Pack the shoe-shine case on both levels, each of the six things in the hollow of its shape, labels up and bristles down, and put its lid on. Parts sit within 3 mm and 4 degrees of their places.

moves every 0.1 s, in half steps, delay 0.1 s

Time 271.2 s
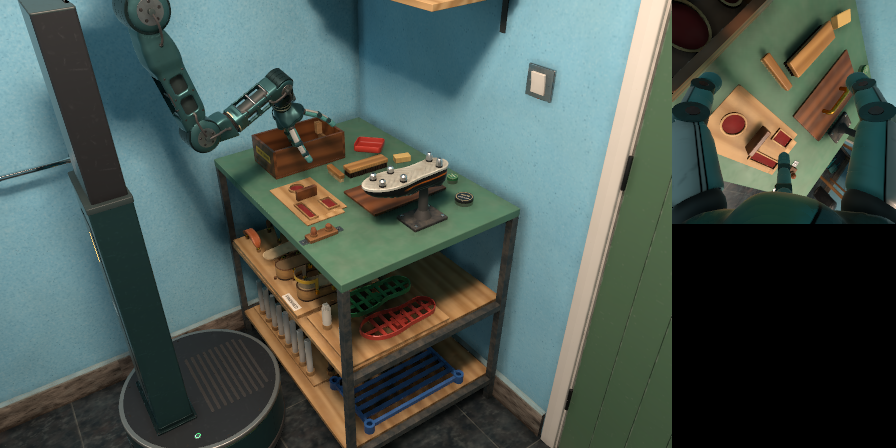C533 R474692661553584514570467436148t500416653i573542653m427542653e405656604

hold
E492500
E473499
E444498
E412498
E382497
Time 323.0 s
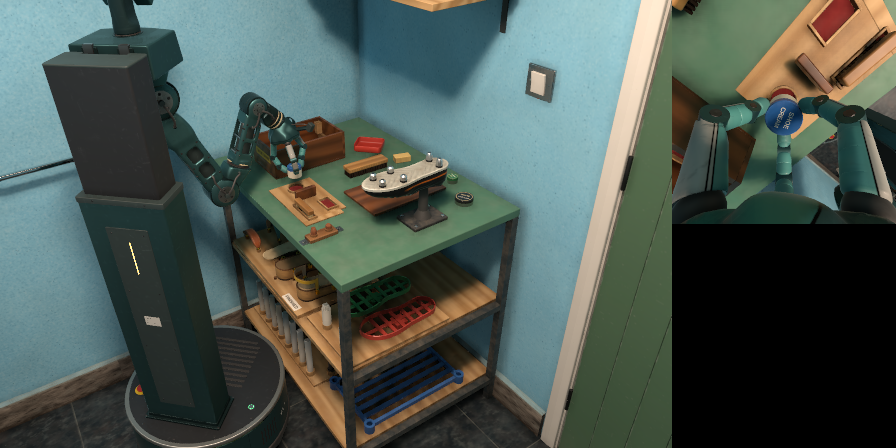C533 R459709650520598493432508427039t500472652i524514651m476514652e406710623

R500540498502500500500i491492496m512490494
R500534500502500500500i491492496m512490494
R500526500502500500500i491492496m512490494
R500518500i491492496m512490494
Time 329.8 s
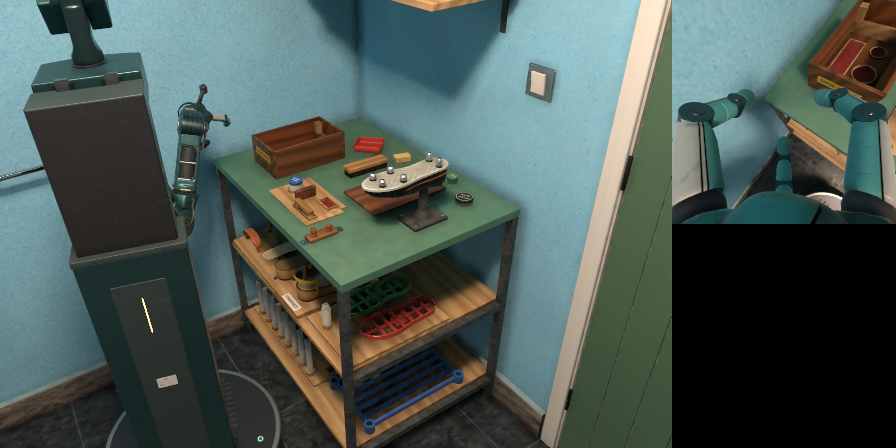C533 R392681668515559579564555446078t500453653i541524652m459524652e382710577

B436495583
B436495584
B437495583
B438495582
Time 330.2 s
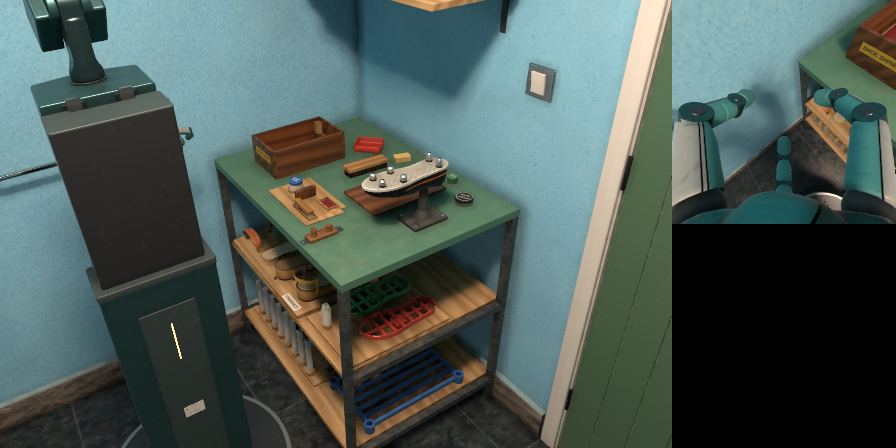C533 R368681642495559580576555464078t500453653i541524652m459524652e381710552

B439495579
B441495576
B444495573
B447496568
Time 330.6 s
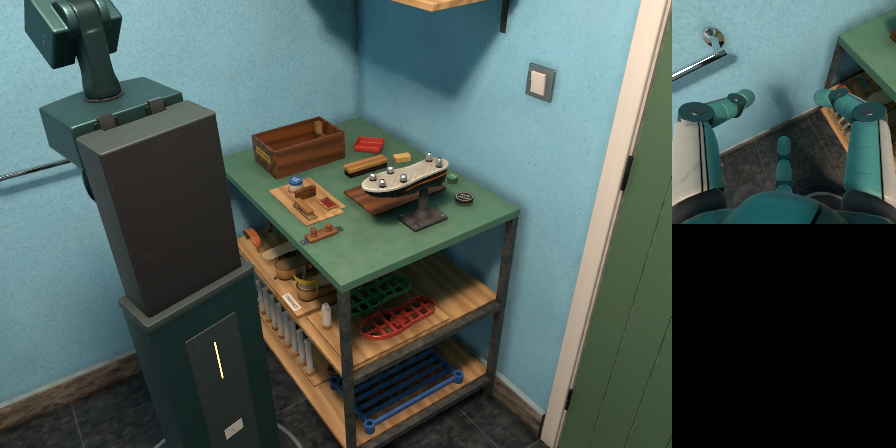C533 R352681613476559577582555484078t500453653i541524652m459524652e386710528

B451496563
B455497558
B459497553
B463497546
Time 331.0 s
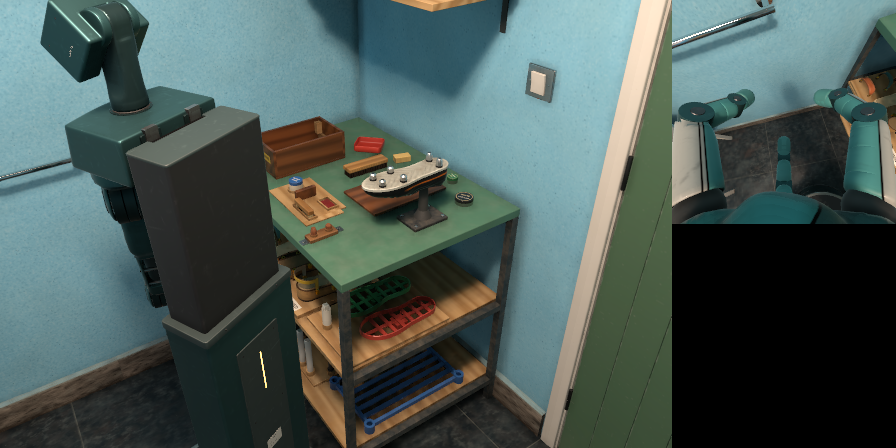C533 R345681586461559570584555500078t500453653i541524652m459524652e395710510

R501500502 B468498540
B474498531
R500502504 B480498525
B485499518
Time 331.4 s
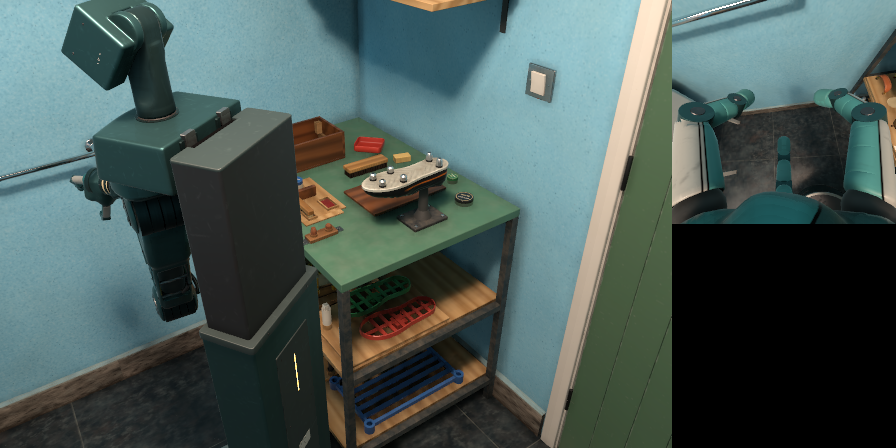C533 R343681568452559565583555511078t500453653i541524652m459524652e403710499

R499502503 B490499510
hold
B495499497
B488499489
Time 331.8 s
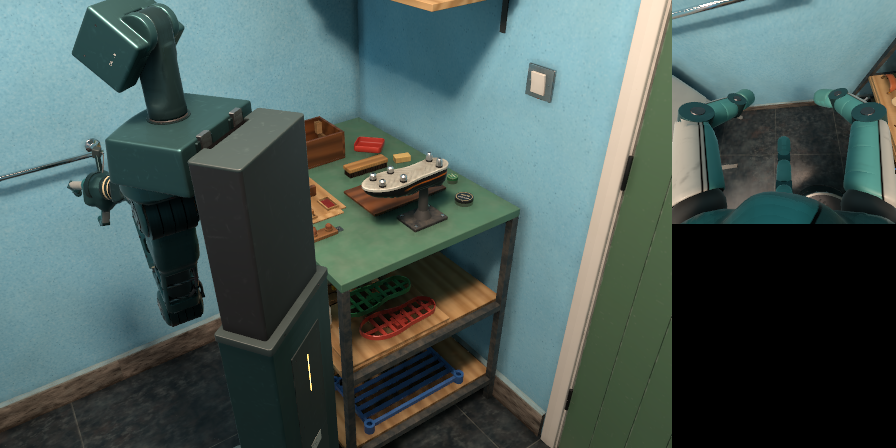C533 R344681563450559563582555514078t500453653i541524652m459524652e406710496

R500500500500502500500 B478499477
R508496499 B469500462
B460501448
B452502438
